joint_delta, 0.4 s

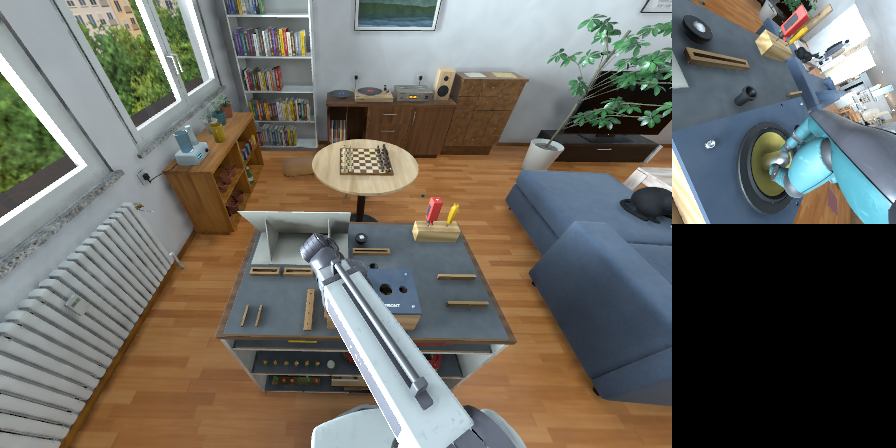R joints -29 85 23 -37 -102 88, 497 122 158, -24 -11 -97, 38 -92 1, 0, tips 17 34 121, 15 66 122, 7 33 70, -8 29 64, -17 31 57. Torso joints 694. Base. Camera 35 174 879, 73 2 -69, 2 -100 0

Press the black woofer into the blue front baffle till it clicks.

R501486502501511507500t503532483i506469488m500500500r500500499l501499501 B500500500
